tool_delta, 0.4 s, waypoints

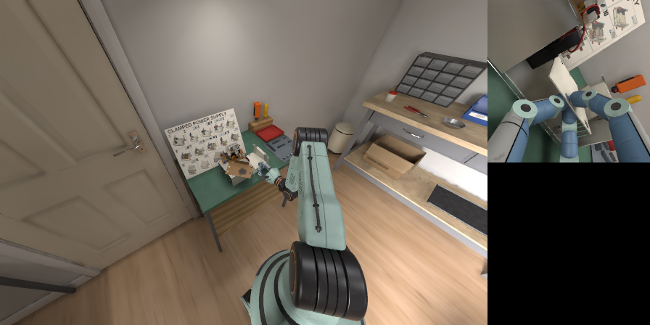R 100 729 658, -58 11 81, 66 -53 54, 0, tips 0 -5 146, 9 5 146, -5 4 146. Base. Camera 769, 0 73 68, 100 0 0

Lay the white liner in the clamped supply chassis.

R501501501500500500500t500508496i490494494m510493494 B500500500
